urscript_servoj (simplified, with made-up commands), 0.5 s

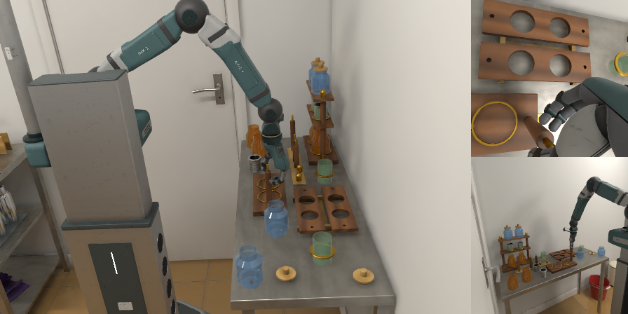R joints 89 52 100 28 42, 105 -477 155, 39 46 -80, -52 -61 -60, 32, tips 15 23 124, 24 69 125, 6 72 125. Torso joints 781. Base. Camera -1188 -505 847, 90 9 -43, 6 -99 -9
servoj([1.5468, 0.9073, 1.7375, 0.4951, 0.7275])
rq_move(170)
set_thumb([0.015, 0.023, 0.124])
set_index([0.024, 0.069, 0.125])
set_middle([0.006, 0.072, 0.125])
set_torso([0.781])
set_base([0.000, 0.000, 0.0000])

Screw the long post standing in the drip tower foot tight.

servoj([1.4784, 0.9474, 1.6416, 0.5519, -0.3320])
rq_move(173)
set_thumb([0.015, 0.024, 0.124])
set_base([0.000, 0.000, 0.0002])
